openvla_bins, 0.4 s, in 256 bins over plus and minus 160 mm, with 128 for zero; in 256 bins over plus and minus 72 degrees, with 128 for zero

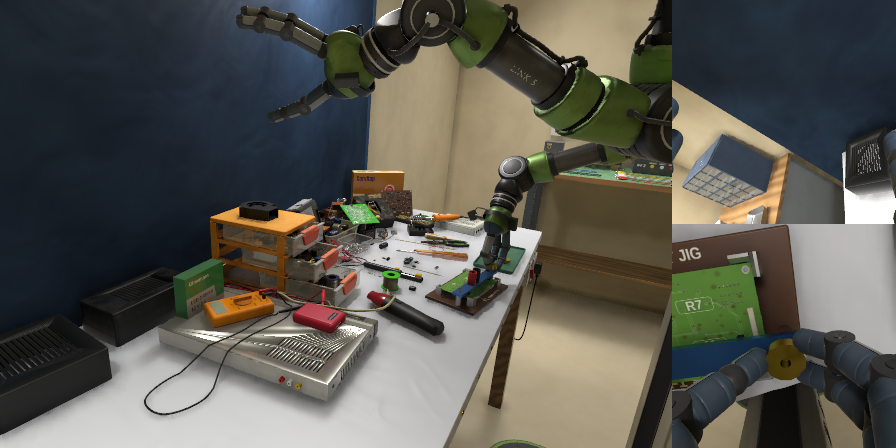R 402 103 1104, -2 95 30, 70 -20 68, 15, tips 0 -17 145, 12 14 146, -12 14 146. L -98 -211 592, -99 1 15, 12 64 76, 126, tips 0 75 145, 12 -74 147, -12 -74 147. Base. Camera 475, 3 -95 -30

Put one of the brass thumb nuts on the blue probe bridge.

128 127 128 126 165 139 0 128 128 128 128 128 128 128 128 128 128 128 128 128 128 128 255 128 128 128 128 128 128 128 128 128 128 128 128
